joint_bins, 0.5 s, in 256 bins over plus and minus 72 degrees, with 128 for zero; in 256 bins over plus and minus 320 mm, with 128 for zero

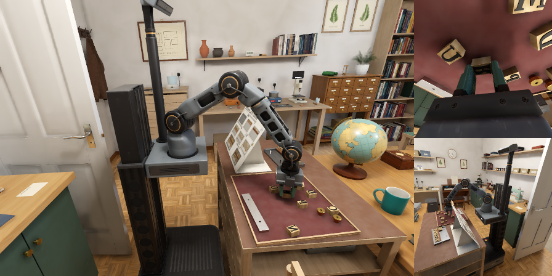R joints 29 50 91 0 38 -101, 498 -244 44, 0 -1 -100, 95 -31 0, 33. Torso joints 578. Base. Camera 153 -907 574, 3 93 -38, 100 -5 -3

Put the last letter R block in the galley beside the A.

118 120 129 128 135 179 74 128 128 128 128
